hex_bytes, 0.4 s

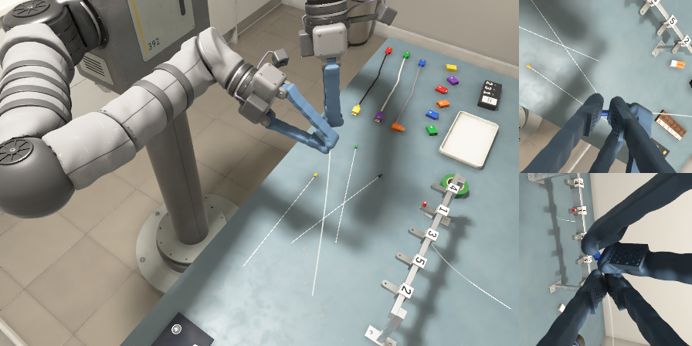R 118 465 446, 82 36 -45, 34 -93 -13, 0. L 130 452 494, 16 93 -32, -7 -32 -95, 7. Camera 750, 0 78 63, 100 0 0

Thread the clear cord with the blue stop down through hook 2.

800800800800800800FFF801800800800800800DB0
